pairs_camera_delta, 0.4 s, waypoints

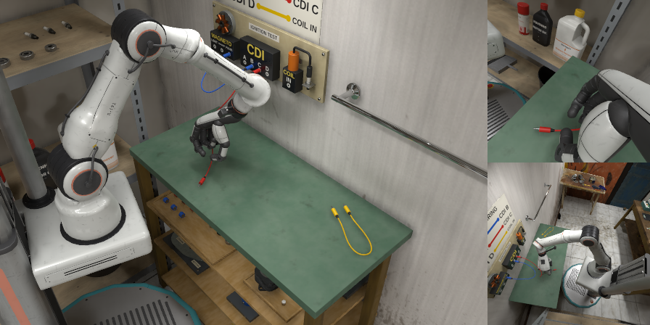R -113 -12 1564, -11 91 39, -76 -33 56, 10, tips 24 44 155, 25 89 157, 9 62 106, -14 57 94, -31 55 85. Base. Camera 1049, -2 -78 -63

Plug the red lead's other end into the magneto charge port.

position x=+4 y=+30 z=+12 rotation rx=+2.8 ry=-10.3 rz=-3.2 thumb thumb_x=+0 thumb_y=+0 thumb_z=+0 index index_x=-1 index_y=+0 index_z=+0 middle middle_x=+0 middle_y=+0 middle_z=+0 ring ring_x=+0 ring_y=+0 ring_z=+0 little little_x=+0 little_y=+0 little_z=+0
